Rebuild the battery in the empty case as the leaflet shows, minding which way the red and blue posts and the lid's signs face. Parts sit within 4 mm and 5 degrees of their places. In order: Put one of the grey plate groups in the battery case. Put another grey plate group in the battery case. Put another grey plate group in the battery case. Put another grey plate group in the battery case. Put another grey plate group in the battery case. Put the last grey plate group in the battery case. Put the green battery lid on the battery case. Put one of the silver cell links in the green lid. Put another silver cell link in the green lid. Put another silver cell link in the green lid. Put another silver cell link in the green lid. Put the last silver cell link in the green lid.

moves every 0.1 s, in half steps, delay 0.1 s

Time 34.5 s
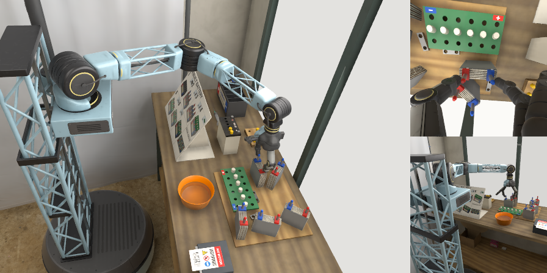C543 R585756493500600500474500597070t500451676i530625657m500545678r470624658e500680572

Rt500508499i500498502m500486498r500499501
Rt500517497i500495505m500471493r500495504
Rt500526494i500491508m500461488r500491507
Ri500491507m500463489r500492507
Rt500527494i500492506m500462489r500492506
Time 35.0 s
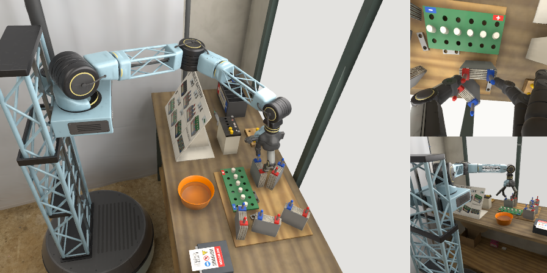C543 R585756493500600500474500597066t500453676i530618662m500543678r470617663e500680572

Ri500492506r500492506
Ri500492505r500492505
Ri500492505r500492505
R499496503
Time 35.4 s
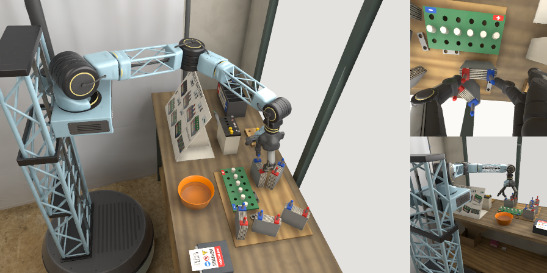C543 R585756493500600500474500597066t500453676i530608670m500543678r470608670e500680571

R499488503500502500500i500494503r500494504
R497474510500504500500
R496454520500506500500i500495503e491476516
R493436541500512500500i500495503r500500499e482472527
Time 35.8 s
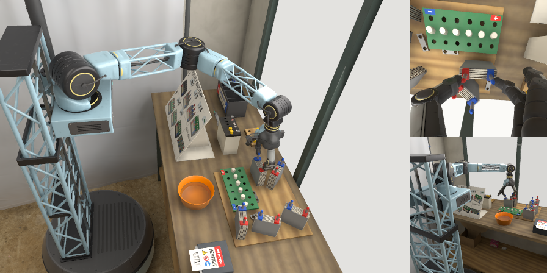C543 R585754495500600500476500597066t500453676i530601673m500543678r470602674e500678572

R488420559500520500500e471466539
R487414579500524500500i500498500r500500499
R484414590500528500500r500496502e457450553
R482418597501530502500i500499500r500494503
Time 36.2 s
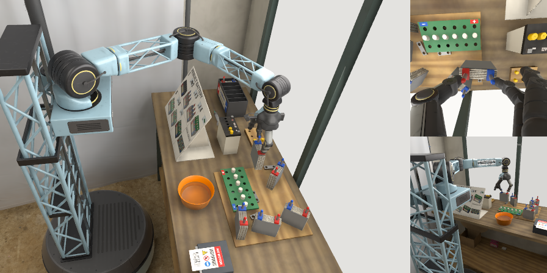C543 R583738509501600500491500600066t500453676i530597676m500543678r470601673e494671580

R482418597501532502500i500498501r500494503e453462548
R482422597500532500500e450466546
R482432595500530500500e453468541
R483444599501530502500e450472540
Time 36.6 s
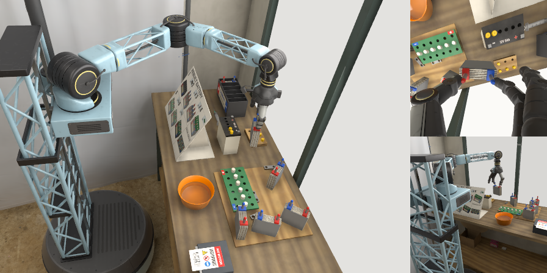C543 R579723529501600500514500599066t500453676i530595676m500543678r470595676e483663591

R481460599501532502500e453486537
R481474606500534500500e450488538
R479486613502534499500e442496541
R477490620502536499500e443500538
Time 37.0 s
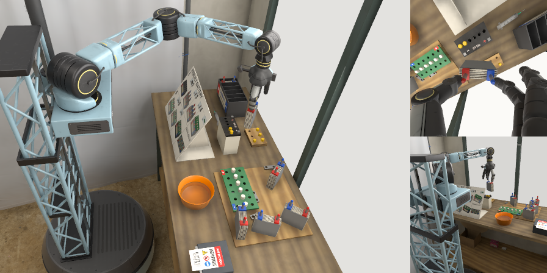C543 R575716551501600499538500593066t500453676i530595676m500543678r470595676e472659600

R476494622503540501500e443504536
R477496624501540502500e447498531
R477500624500540500500e446498529
R477502624502540499500e452504527
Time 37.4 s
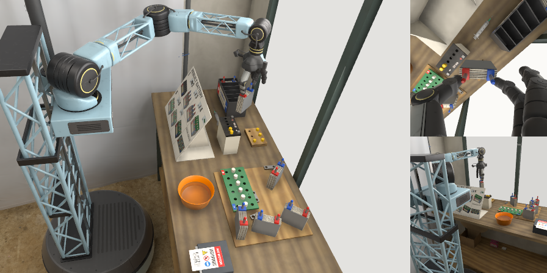C543 R570716577501600500563500578066t500453676i530595676m500543678r470595676e460660608

R477500624502540499500e459506522
R476506622502540499500e464506519
R477512624502538499500e465508516
R479506623502538499500e470498512
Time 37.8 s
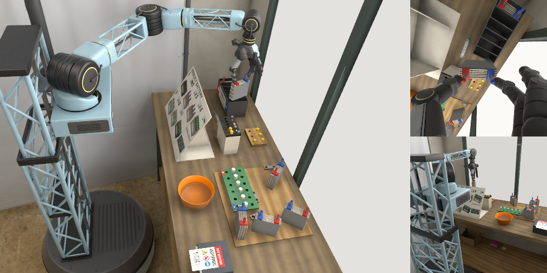C543 R566719604501600500583500556066t500453676i530595676m500543678r470595676e451662613

R481506618502538499500e482500508
R485510611502536499500e487504505
R491514598502532499500e498504501
R495518573504524499500e502508499
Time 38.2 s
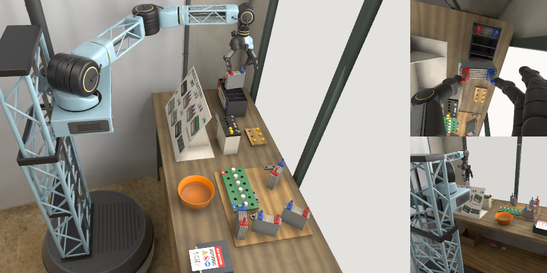C543 R562722629501600499595499532066t500453676i530595676m500543678r470595676e447663614

R500516549504516499500
R501516527502510499500
R502510512502504499500
R501504502
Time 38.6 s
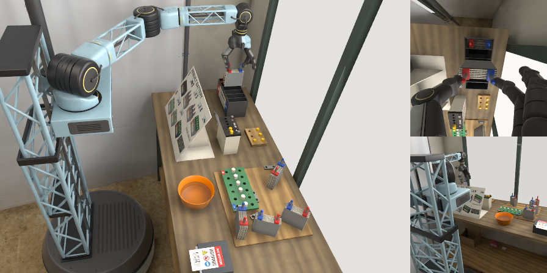C543 R562726639501600499598499521066t500453676i530595676m500543678r470595676e448665614

hold
hold
hold
hold
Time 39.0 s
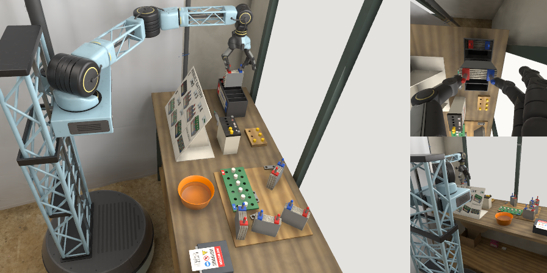C543 R562727639502600500598498522066t500453676i530595676m500543678r470595676e448666614

hold
hold
hold
hold
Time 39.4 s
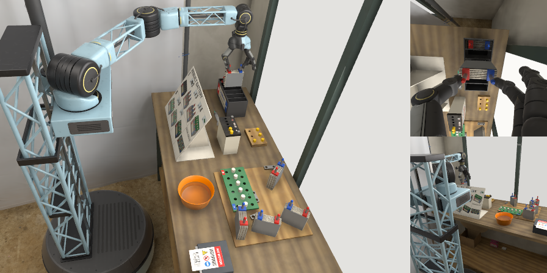C543 R562727639502600500598498522066t500453676i530595676m500543678r470595676e448666614

hold
R501492496
hold
hold
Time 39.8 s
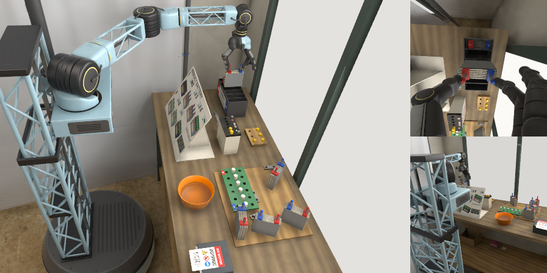C543 R562727639502600500598498522066t500453676i530595676m500543678r470595676e448666614

hold
R499498496
R498502494
R498506494
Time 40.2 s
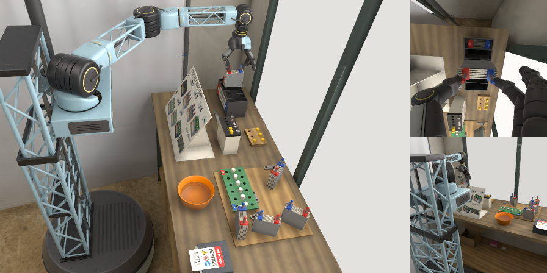C543 R562728638502600500598498522066t500453676i530595676m500543678r470595676e448666614

R501506496
R501510496
R499514498
R497524499
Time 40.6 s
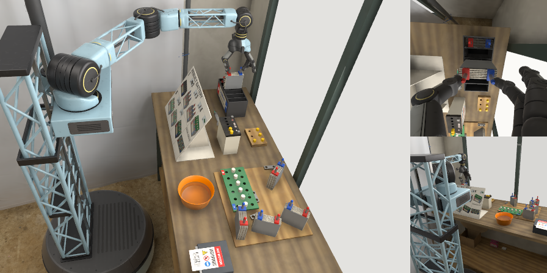C543 R562731638502600500598498522066t500453676i530595676m500543678r470595676e447667614

R499534498
R499550498e502540499
R499562498
R499566498
